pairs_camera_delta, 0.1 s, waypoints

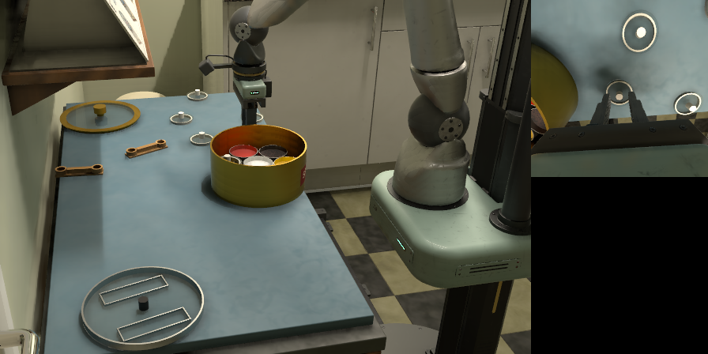R -35 -98 1392, -2 88 48, -22 -47 85, 30. Base. Camera 1452, 2 -88 -48

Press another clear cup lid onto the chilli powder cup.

position x=+0 y=+11 z=+6 rotation rx=+0.0 ry=+0.0 rz=+0.1 | base forward=+0 left=+1 turn_left=+0.0
